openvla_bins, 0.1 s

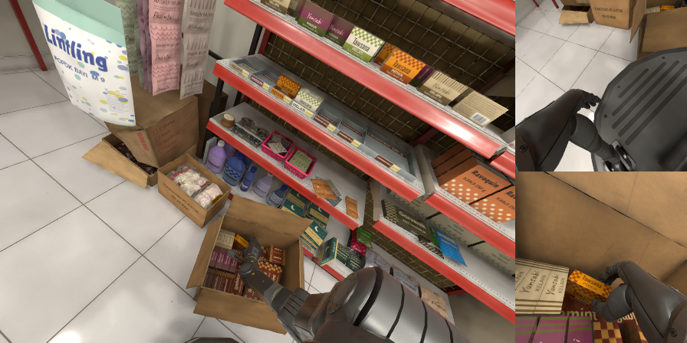R -60 378 941, -39 30 87, 56 -67 48, 24, tips 15 29 123, 23 69 125, 6 68 124, -10 40 60, -21 39 55. L -312 622 353, 0 78 62, 51 53 -67, 96, tips 15 12 123, 21 -106 124, 4 -106 125, -13 -107 122, -28 -104 102. Base. Head -48 29. Camera 1050, 34 -63 -69

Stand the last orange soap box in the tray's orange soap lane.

128 128 128 128 128 128 24 128 128 128 128 127 128 128 127 128 128 128 127 128 129 127 128 128 128 128 128 128 255 128 128 128 128 128 128 128 128 128 128 128 128 128 128 128 128 128 128 128 128
